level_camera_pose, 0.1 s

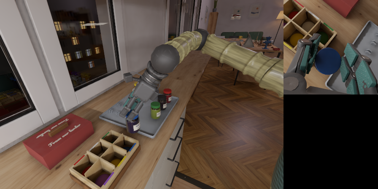R -62 291 432, -55 83 7, 11 0 99, 49. Base. Camera 1363, -2 46 89, 100 4 0
R485573358445583507511500599049 B500500500

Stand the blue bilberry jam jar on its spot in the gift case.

R479570349444583507511500599034
